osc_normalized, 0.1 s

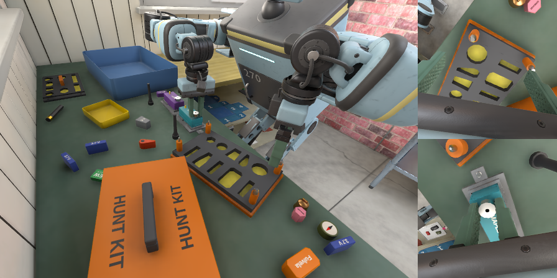R 414 -7 65, 0 0 -100, 99 -16 0, 22. L 382 314 138, -1 1 -100, 87 49 0, 110. Base. Camera 728 496 419, -48 -62 -62, -83 56 7

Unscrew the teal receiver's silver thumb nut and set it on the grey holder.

[0.000, 0.000, -0.003, 0.000, 0.000, 0.000, 0.71, 0.000, 0.000, 0.000, 0.000, 0.000, 0.000, -1.00, 0.000, 0.000, 0.000]
